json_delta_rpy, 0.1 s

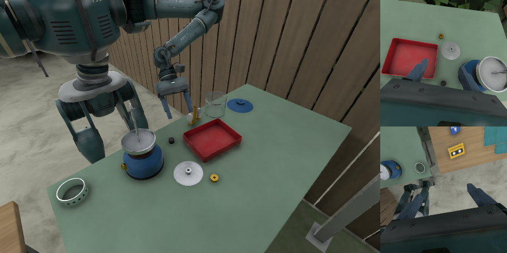R 322 -446 454, 0 0 -100, 0 -100 0, 110. L 418 154 171, 65 -14 -74, -21 -98 0, 75. Base. Camera 858 -179 570, -58 50 -65, 65 76 0

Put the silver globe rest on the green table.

{"left": {"position": {"x": -9.0, "y": -25.9, "z": 2.7}, "rotation": {"roll": 0.0, "pitch": -0.1, "yaw": -4.4}}}
